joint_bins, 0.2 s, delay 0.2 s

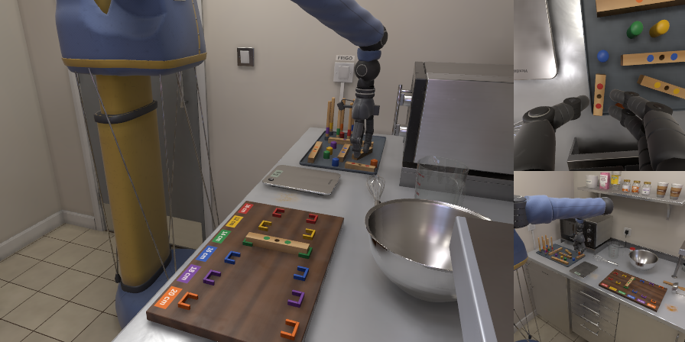R joints 87 24 -110 87 -68 -2 76, 812 -98 80, 1 1 -100, 22 97 1, 34, tips 0 -29 176, 15 27 178, -15 27 178. Torso joints 918. Base. Camera 808 -1372 498, -25 89 -38, 96 27 0

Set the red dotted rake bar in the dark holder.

125 126 128 124 128 129 128 56 128 128 128 128 128 128 128 128 128 128 128 128 128
